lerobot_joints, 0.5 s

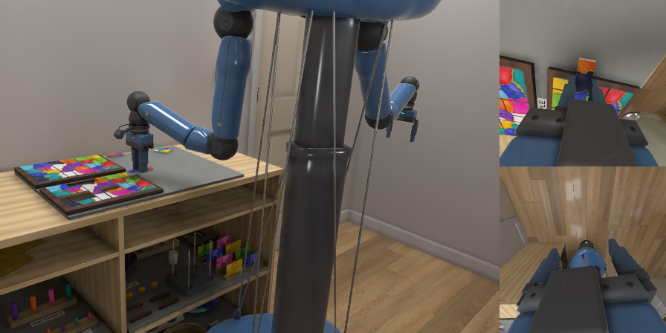R joints 52 30 84 0 -114 0, 403 -624 131, 0 0 -100, -78 -62 0, 94. L joints 55 -3 118 1 -115 -113, 264 478 61, 1 -1 -100, -85 -53 0, 28. Torso joints 727. Base. Camera -1180 497 532, 92 -26 -30, -25 -97 6
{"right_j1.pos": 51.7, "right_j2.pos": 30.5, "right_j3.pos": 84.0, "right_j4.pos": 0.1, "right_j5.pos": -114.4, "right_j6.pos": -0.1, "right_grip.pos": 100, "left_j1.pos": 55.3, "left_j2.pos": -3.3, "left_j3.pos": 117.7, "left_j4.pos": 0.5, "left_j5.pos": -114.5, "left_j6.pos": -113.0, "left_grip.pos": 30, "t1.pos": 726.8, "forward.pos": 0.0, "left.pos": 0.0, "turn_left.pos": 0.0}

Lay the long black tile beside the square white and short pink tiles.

{"right_j1.pos": 51.7, "right_j2.pos": 30.5, "right_j3.pos": 83.9, "right_j4.pos": 0.0, "right_j5.pos": -114.3, "right_j6.pos": -0.1, "right_grip.pos": 100, "left_j1.pos": 69.9, "left_j2.pos": 13.1, "left_j3.pos": 97.7, "left_j4.pos": -0.2, "left_j5.pos": -110.7, "left_j6.pos": -130.2, "left_grip.pos": 23, "t1.pos": 726.8, "forward.pos": 0.0, "left.pos": 0.1, "turn_left.pos": 0.0}
